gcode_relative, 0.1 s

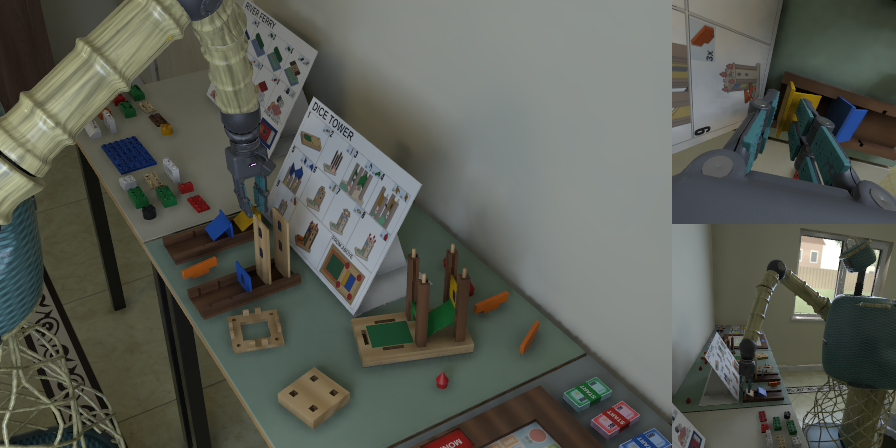R 647 133 66, 4 0 -100, -100 -9 -4, 24. Base. Camera 216 -1400 1140, 31 75 -58, 92 -39 -2

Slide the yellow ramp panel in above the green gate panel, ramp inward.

G91 G1 X-0.7 Y-0.3 Z-0.3 A0.0 B0.0 C0.0 S0.0
